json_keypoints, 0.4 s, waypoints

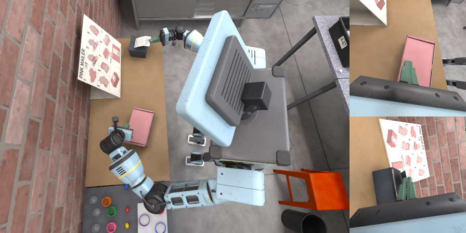R 508 -567 117, 88 47 -1, 1 1 100, 0. L 540 26 150, -5 -58 -81, -100 8 1, 0. Base. Camera 309 223 1092, -2 -29 -96, -99 -12 6
{"right": {"points": [401.7, -623.4, 119.0, 507.6, -567.4, 107.3, 507.8, -567.2, 127.4]}, "left": {"points": [546.3, 95.2, 247.2, 530.2, 26.6, 149.6, 550.1, 25.0, 149.4]}, "base": [0.0, 0.0, 0.000]}

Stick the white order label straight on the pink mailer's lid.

{"right": {"points": [379.0, -464.6, 133.1, 486.6, -411.9, 121.2, 486.8, -411.6, 141.3]}, "left": {"points": [546.2, 95.4, 246.9, 530.1, 26.8, 149.3, 550.0, 25.3, 149.2]}, "base": [-0.1, 0.0, 0.000]}
